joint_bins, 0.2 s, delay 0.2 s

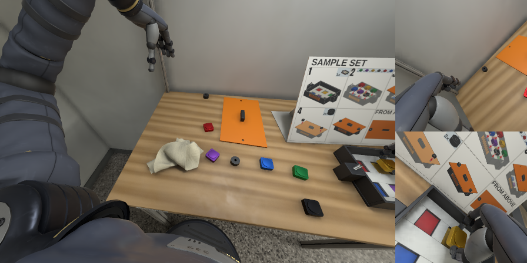R joints 73 87 -68 102 81 -57 2, 519 -478 46, 5 -13 -99, 97 23 2, 22, tips 15 21 124, 16 71 126, 6 45 63, -10 43 56, -22 42 51. L joints 103 58 -59 108 81 -104 46, 493 278 267, 0 0 -100, -100 0 0, 96, tips 15 12 123, 21 -106 124, 4 -106 125, -13 -107 122, -28 -104 102. Torso joints 565. Base. Head 20 49. Camera 124 27 424, 62 23 -75, 34 -94 0

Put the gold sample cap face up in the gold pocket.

123 133 125 126 143 147 121 19 128 128 128 128 128 128 128 128 128 128 128 128 128 128 128 128 128 128 128 128 128 128 255 128 128 128 128 128 128 128 128 128 128 128 128 128 128 128 128 128 128 128 128 128
